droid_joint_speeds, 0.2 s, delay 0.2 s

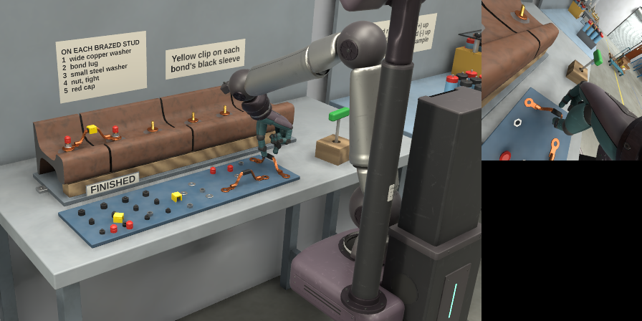R joints -16 13 -6 104 -37 73 112, 463 -41 861, 0 0 -100, 4 -100 0, 13, tips 15 27 125, 15 66 126, 6 44 74, -10 40 66, -21 39 59. Torso joints 471. Base. Camera -711 1003 1539, 71 -57 -41, -61 -79 4

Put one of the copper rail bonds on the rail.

[0.00, 0.00, 0.00, 0.00, 0.00, 0.00, 0.00, 0.87, 0.000, 0.000, 0.000, 0.000, 0.000, 0.000, 0.000, 0.000, 0.000, 0.000, 0.000, 0.000, 0.000, 0.000, 0.000, 0.000, 0.000, 0.000, 0.00]
